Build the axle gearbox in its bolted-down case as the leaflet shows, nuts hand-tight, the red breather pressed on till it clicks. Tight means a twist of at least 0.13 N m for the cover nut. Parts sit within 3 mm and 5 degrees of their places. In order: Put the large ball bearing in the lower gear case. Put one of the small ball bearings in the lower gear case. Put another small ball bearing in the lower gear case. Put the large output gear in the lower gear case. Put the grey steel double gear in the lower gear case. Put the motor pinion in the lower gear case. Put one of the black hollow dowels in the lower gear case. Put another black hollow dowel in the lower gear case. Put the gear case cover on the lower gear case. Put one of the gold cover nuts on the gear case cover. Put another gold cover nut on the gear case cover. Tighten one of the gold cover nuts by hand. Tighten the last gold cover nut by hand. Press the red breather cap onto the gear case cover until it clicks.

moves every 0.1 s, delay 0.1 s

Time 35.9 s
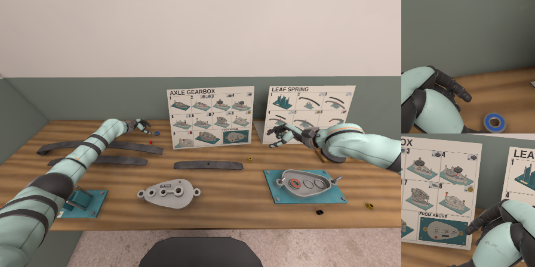C546 R566598332437577513521500598032t512508605i513570606m505536562e629548243 L429633385560579514523500403030t513490604i513432605m505463563e400589284 E500541

L511516504t500496500i500503500m499500500
L511515503t500501500i500499500
L509512501i500496500m500500501
L507508500
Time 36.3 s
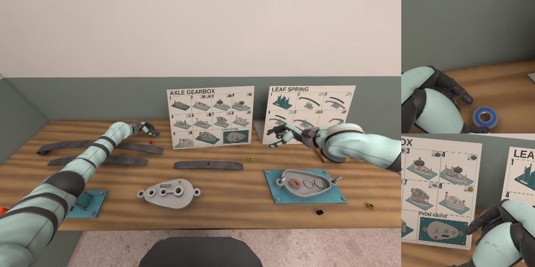C546 R566598332437577513521500598032t512508605i513570606m505536562e629548243 L434641387560579514523500403025t513486604i513435605m505463562e406591286 E500541

L504503500i500499500
hold
hold
hold
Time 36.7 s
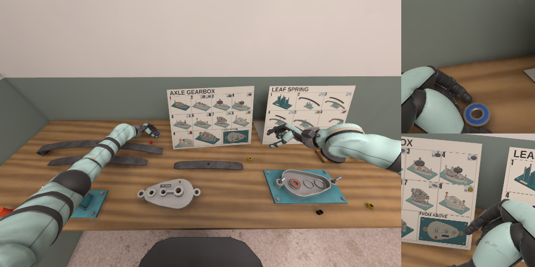C546 R566598332437577513521500598032t512508605i513570606m505536562e629548243 L435643388560579514523500403027t513488604i513433605m505463562e408592287 E500541

Lt499495500i500505500
hold
hold
Lt499496500i500505500
Lt499496500i500505500
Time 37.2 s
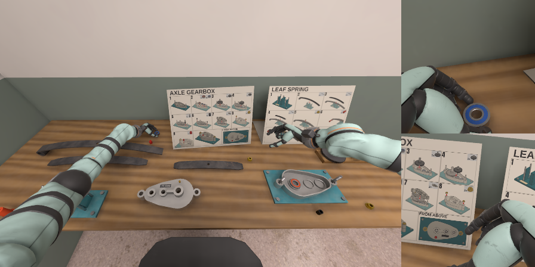C546 R566598332437577513521500598032t512508605i513570606m505536562e629548243 L435643388560579514523500403022t514485605i513438605m505463562e408592287 E500541

Lt499496500i500505500
Lt499495500i500505500
Lt499500500i500501500
Lt499495499i500506499m500500499
Lt500490498i501511497m500500497
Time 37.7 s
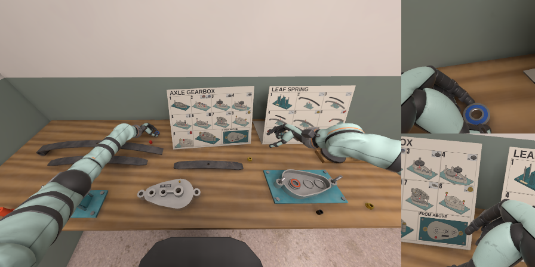C546 R566598332437577513521500598032t512508605i513570606m505536562e629548243 L435643388560579514523500403018t514483605i513441606m505463562e408592287 E500541

Lt500486497i501514496
Lm500500497
Lt500485497i502513497m500500497
Li502513497
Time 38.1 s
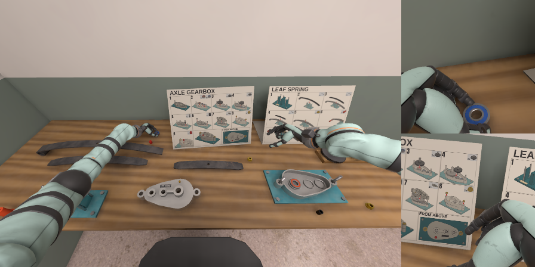C546 R566598332437577513521500598032t512508605i513570606m505536562e629548243 L435643388560579514523500403016t514482605i513443605m505463558e408592287 E500541

Lm500500497
hold
hold
L499492498m500500498
L500482496
